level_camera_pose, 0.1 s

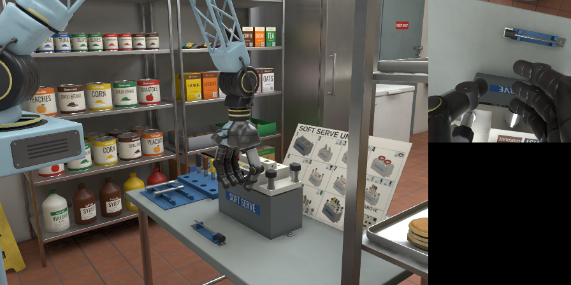R 62 353 1000, 0 100 0, -66 0 75, 32, tips 0 -28 176, 30 26 178, 0 27 178, -30 27 178. Base. Camera 527, -1 23 97, 100 3 0
R516588500500600500434500575032t500500500i500500500m500500500r500500500 B500500500

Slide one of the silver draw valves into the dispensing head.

R512589502500600500434500575034t500498500i500501500r500501499
